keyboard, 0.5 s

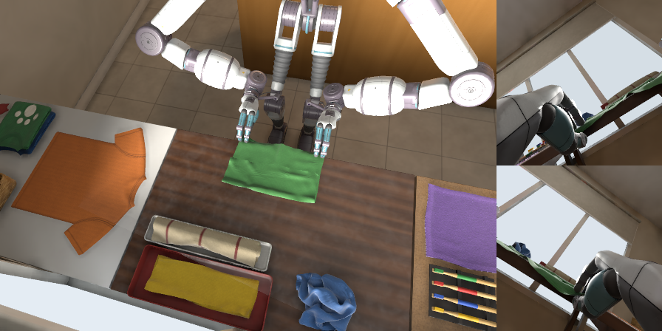R -78 1032 639, -22 53 -82, -13 -84 -52, 8, tips 22 46 152, 30 74 154, 6 75 154. L 196 1032 566, -22 53 -82, 14 85 52, 16, tips 21 -40 153, 30 -77 155, 6 -77 155. Base. Camera 1812, -6 89 45, 100 7 0

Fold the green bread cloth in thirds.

R> r6 i1 x8 thumb 1 5 -1 index 0 -3 0 middle 0 -1 0 L> a1 r7 x16 thumb 0 -6 0 index 0 7 0 middle 0 7 0
